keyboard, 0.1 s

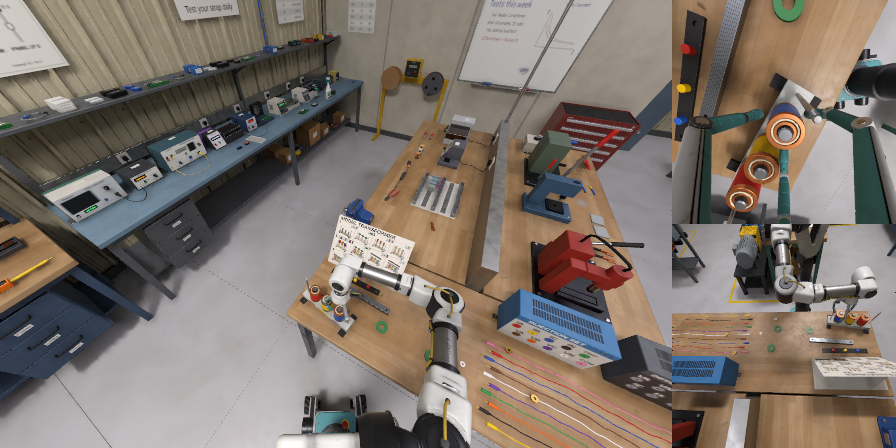R 17 1033 418, 0 100 0, -63 0 -78, 71, tips 0 -42 199, 36 20 199, -36 21 199. Base. Camera 1136, 0 73 68, 100 0 0

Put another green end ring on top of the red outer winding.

> d4 r19 s1 thumb 0 1 0
